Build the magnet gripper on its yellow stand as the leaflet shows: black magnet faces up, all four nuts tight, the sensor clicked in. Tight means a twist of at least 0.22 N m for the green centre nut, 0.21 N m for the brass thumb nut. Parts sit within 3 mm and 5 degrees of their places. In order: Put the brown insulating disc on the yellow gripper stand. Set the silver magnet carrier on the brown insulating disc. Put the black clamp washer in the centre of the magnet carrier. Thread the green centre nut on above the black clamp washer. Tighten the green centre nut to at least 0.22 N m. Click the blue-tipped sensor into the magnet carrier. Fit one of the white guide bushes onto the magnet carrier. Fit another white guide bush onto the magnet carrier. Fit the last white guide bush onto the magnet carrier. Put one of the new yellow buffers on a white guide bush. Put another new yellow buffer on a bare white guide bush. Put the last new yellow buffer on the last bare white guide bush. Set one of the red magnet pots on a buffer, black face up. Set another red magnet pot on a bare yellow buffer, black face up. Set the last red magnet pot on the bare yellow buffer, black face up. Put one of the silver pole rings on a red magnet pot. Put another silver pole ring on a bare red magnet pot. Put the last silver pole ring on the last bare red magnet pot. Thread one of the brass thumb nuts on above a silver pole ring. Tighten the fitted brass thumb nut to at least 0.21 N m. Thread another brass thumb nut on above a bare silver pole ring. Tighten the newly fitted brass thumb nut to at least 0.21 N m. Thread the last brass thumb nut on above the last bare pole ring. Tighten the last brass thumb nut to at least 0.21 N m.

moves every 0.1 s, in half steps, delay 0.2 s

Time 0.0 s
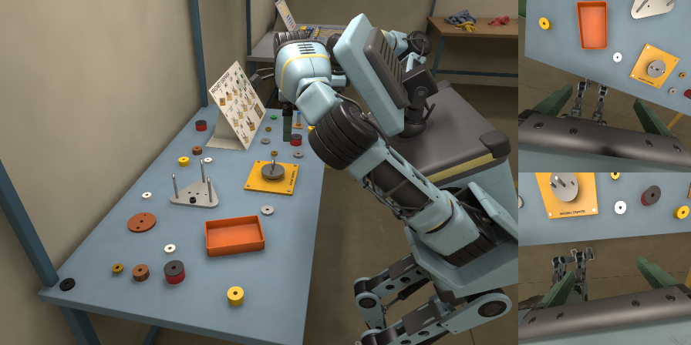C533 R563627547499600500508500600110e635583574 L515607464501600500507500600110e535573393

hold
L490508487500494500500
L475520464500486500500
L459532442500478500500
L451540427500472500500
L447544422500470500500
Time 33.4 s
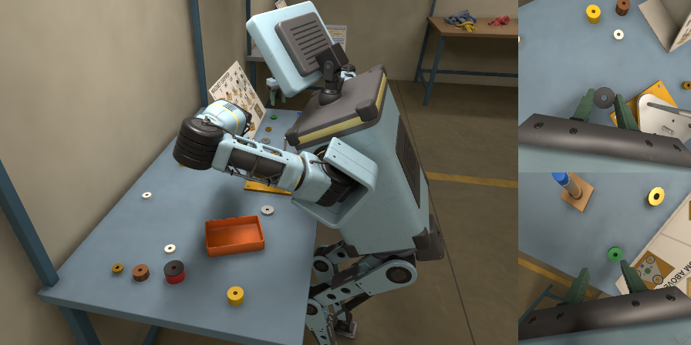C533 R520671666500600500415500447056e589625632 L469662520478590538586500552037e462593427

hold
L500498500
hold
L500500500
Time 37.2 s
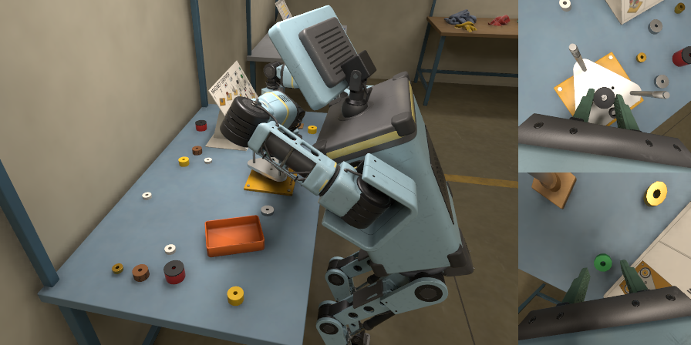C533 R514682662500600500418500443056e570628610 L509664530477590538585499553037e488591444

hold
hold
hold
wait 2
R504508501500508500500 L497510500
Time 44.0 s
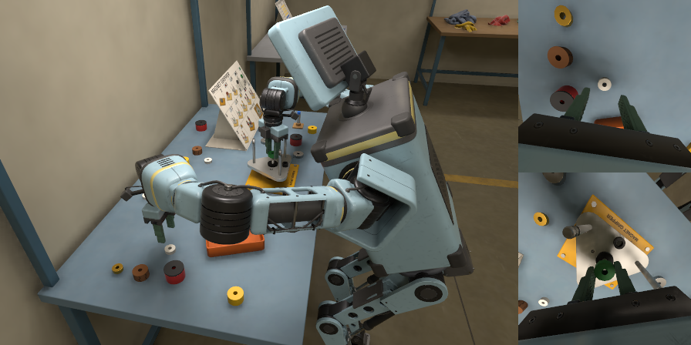C533 R508665530500600500560500420034e544623597 L430674436500600500521500598053e481607379

hold
R502508501
R503514503
R503516503
R500514500
R500508500
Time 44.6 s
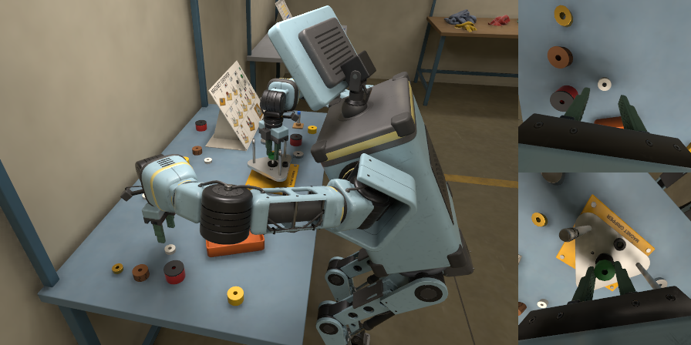C533 R508667530500600500560500420034e544624597 L430674436500600500521500598053e480607379

R500502500
hold
hold
R500508500
R500514500498508499500
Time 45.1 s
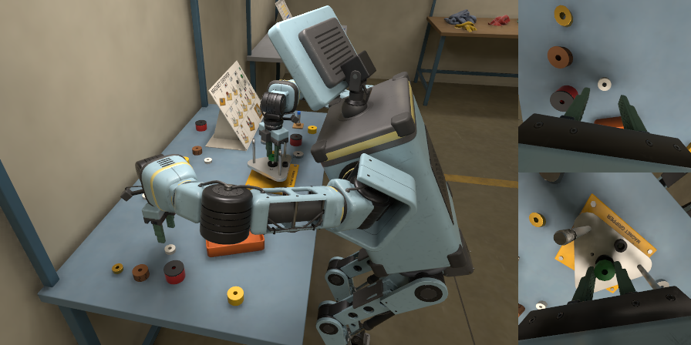C533 R508668530500600500560500420034e545625597 L430674436500600500521500598053e481607379

R500512500498544499500
R500504500500582500500
R500502500500602500500e502494501
R501502498500606500500
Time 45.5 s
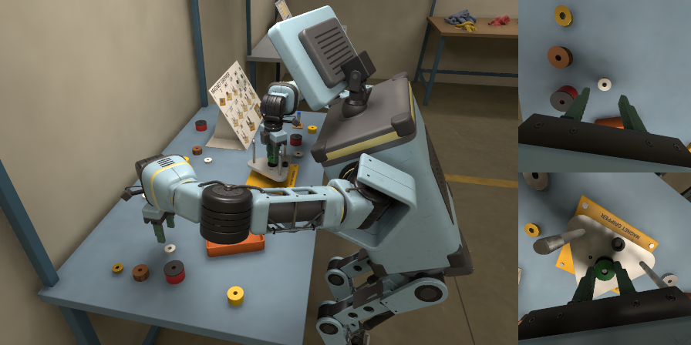C533 R508670530500600500541500409034e545626597 L430674436500600500521500598053e481607379

R501502498500604500500
R501502498500604500500e502490501
R500502500501604498500
R500502500501604498500
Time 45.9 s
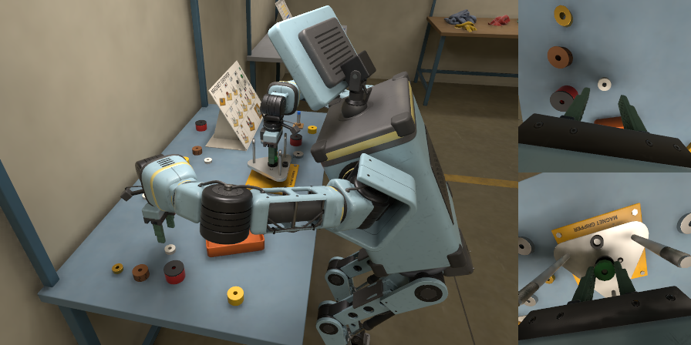C533 R508670530499600499455499411034e545625597 L429674436500600500521500598053e480607379

R498500499500606500500
R498500499501606498500
R498500499501604498500e497488497
R498500499500604500500
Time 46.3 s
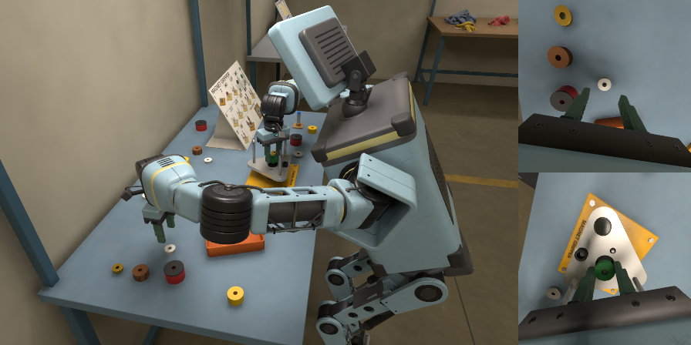C533 R508670530499600500405499469034e545624597 L430674436500600500521500598053e480607379

R498500499500606500500
R498500499500606497500
R498500499498606499500e502494501
R498500499498606499500
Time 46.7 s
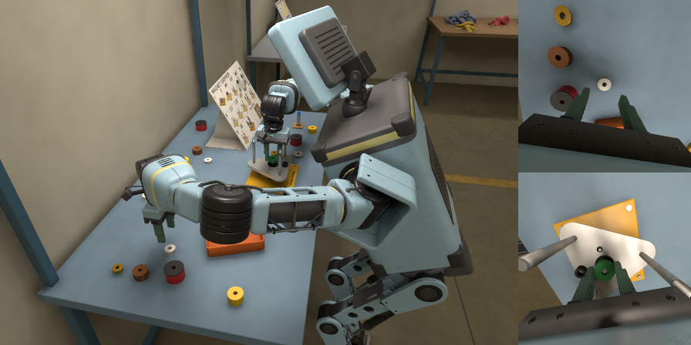C533 R508670530499600500411499546034e545623597 L430674436500600500521500598053e480607379

R500500500498606499500
R500500500498606499500e500492497
R499500502498604499500
R499500502498604499500
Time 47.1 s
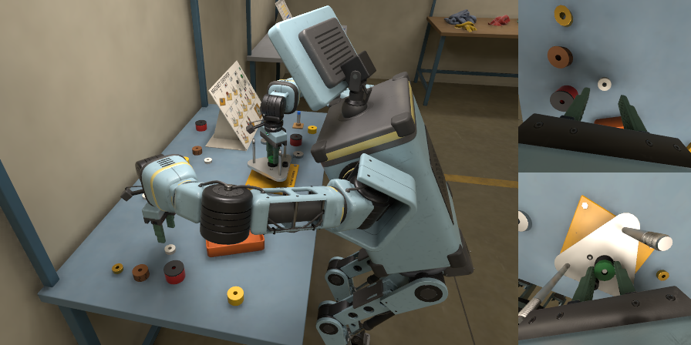C533 R508670530499600500471500596034e545621597 L429674436500600500521500598053e481607379

R499500502498606499500e501492498
R499500502500606500500
R499500502500606500500
R499500502500606500500
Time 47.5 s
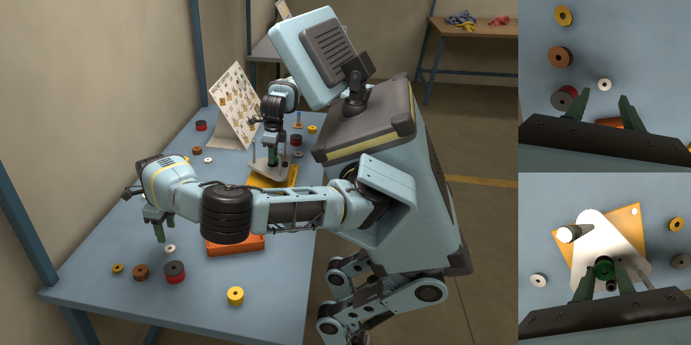C533 R508670530500600500538500593034e545620597 L430674436500600500521500598053e481607379

R500500500500606500500e503490503
R500500500500606500500
R502500501500606500500
R502500501500598500510e505492504
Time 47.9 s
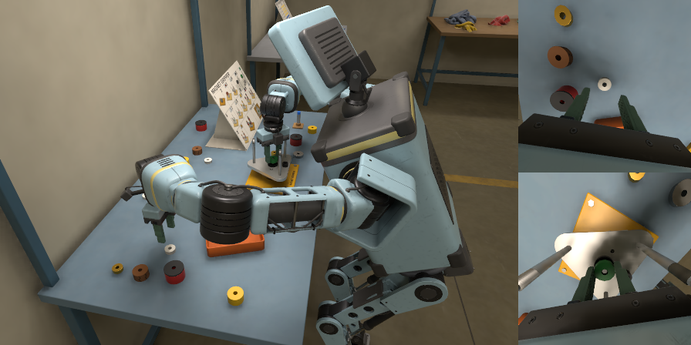C533 R508670530500600500593500538034e545619597 L430674436500600500521500598053e481607379

R500500500500562500508
R500500500500522500500
hold
R500500500500492500500
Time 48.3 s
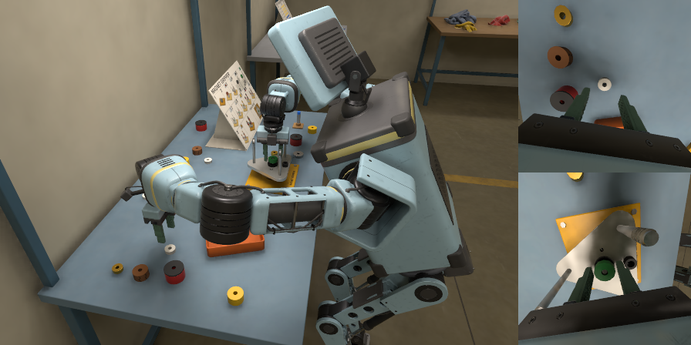C533 R508670530500600500598500482042e546617597 L430674436500600500521500598053e480607379

R500498500500454500500
R500498500500414500500
R500500500500394500500e498504499
R500500500500392500500
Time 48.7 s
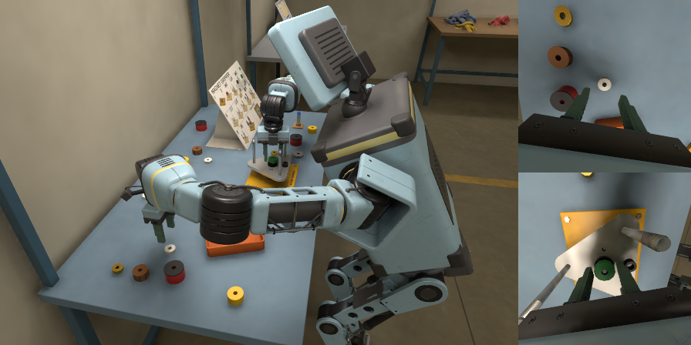C533 R508670530500600500600500505042e546618597 L430674436500600500521500598053e481607379

R498500499500390500500
R500502500498390499500
R500500500500392500500e498504499
R500500500500392500500
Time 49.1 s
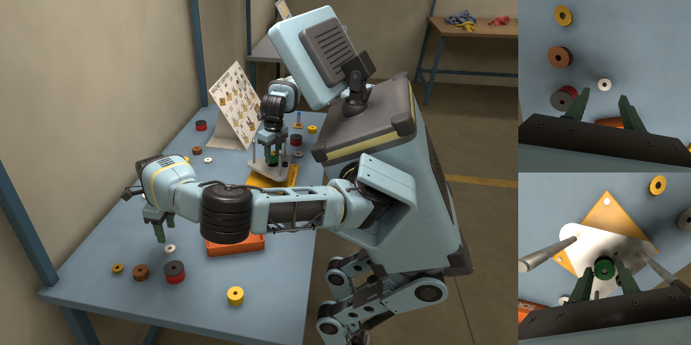C533 R508670530500600500565500576042e545619597 L430674436500600500521500598053e481607379

R500500500500392500500
R500500500500392500500e498506499
R500500500500392500500
R500500500500390500500
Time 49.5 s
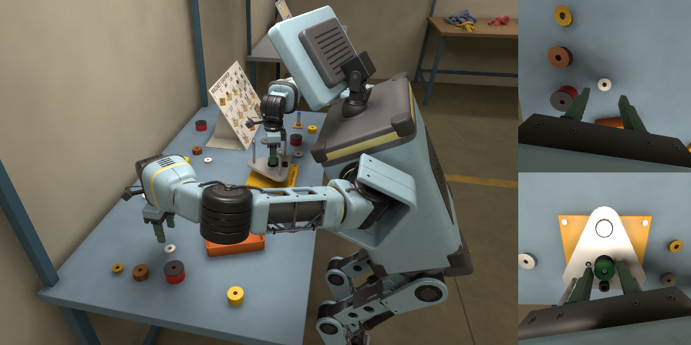C533 R508670530500600500489500599042e545621597 L430674436500600500521500598053e481607379

R500500500500390500500e498506499
R500500500500390500500
R500500500500392500500e500502500
R500500500500392500500
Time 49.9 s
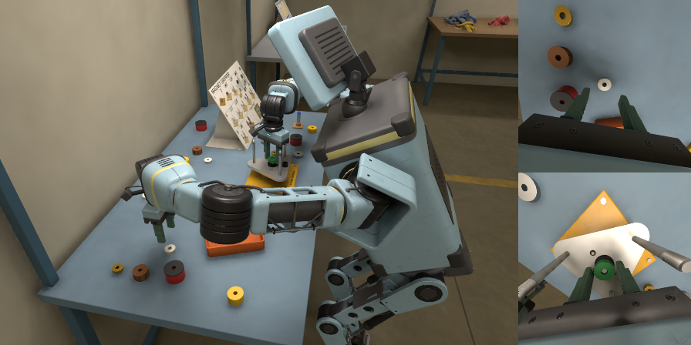C533 R508670530500600500414500551042e545623597 L430674436500600500521500598053e480607379

R500500500500392500500
R500500500500390500500e498506499
R500500500500392500500
R500500500500390500500e500502500
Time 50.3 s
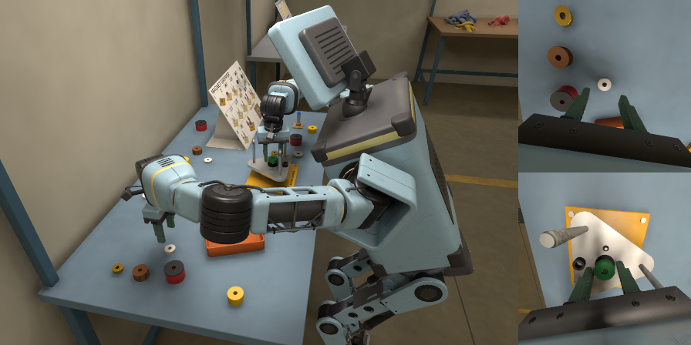C533 R508670530500600500404500472042e545624597 L430675436500600500521500598053e480607379

R500500500498390499500
R500500500500390500500
R500500500499392502500e502504501
R500500500499400502481
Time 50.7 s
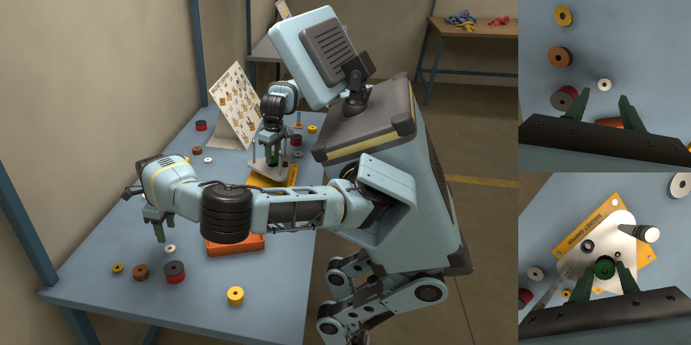C533 R508670530500600500446500416042e545625597 L430674436500600500521500598053e481606379

R500500500500436500500
R500500500500476500500
hold
hold
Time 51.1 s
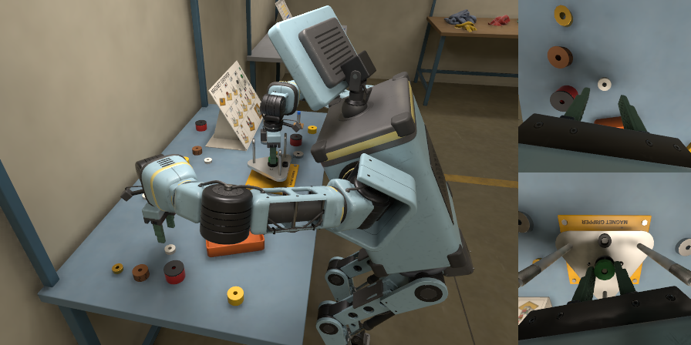C533 R508670530500600500502500400034e545626597 L430674436500600500521500598053e480607379

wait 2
R500500500500546500500
R500500500500592500500e502492501
R500500500501608498500
R500500500501608498500
